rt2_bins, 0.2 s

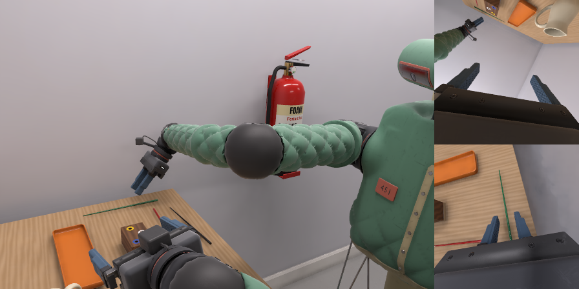R 681 -557 58, 63 0 -78, -1 -100 -1, 33. L 858 -2 251, 11 -98 -19, 98 13 -13, 110. Camera 992 476 579, -48 -82 -32, -87 50 3

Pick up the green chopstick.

0 139 129 112 128 128 126 179 128 128 128 128 128 128 0
